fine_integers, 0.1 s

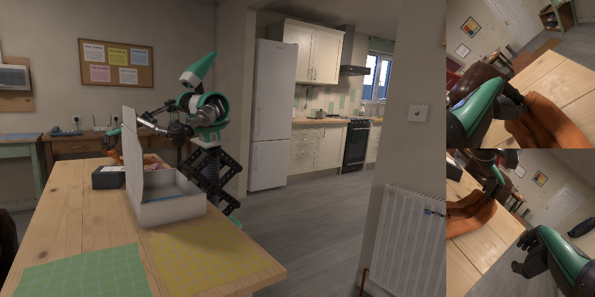R 486 -215 905, 34 13 -93, 88 31 37, 33, tips 15 23 124, 21 71 125, 4 71 125, -13 72 121, -28 73 109. L 604 17 895, 18 0 -98, -98 0 -18, 0, tips 16 -39 125, 22 -52 126, 5 -49 126, -13 -47 122, -28 -48 109. Base. Camera 679 1510 1205, -46 -86 -21, -88 46 3
48568,-21454,90461,16641,23698,4571,3317,1536,2277,12415,2103,7100,12548,412,7087,12518,-1263,7186,12137,-2766,7318,10928,60443,1700,89513,-21248,21278,-1931,0,1622,-3882,12542,2201,-5203,12618,484,-4854,12605,-1283,-4664,12157,-2803,-4845,10914,0,0,0

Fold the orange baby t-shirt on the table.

48581,-21457,90457,16644,23697,4568,3315,1525,2209,12419,2088,7127,12507,419,7145,12539,-1260,7134,12180,-2734,7242,10910,59151,1604,90491,-20941,20978,-2417,0,2066,-7989,10281,1856,-2974,11535,524,-3647,11962,-1282,-4655,12156,-2796,-4841,10914,-17,-1,0
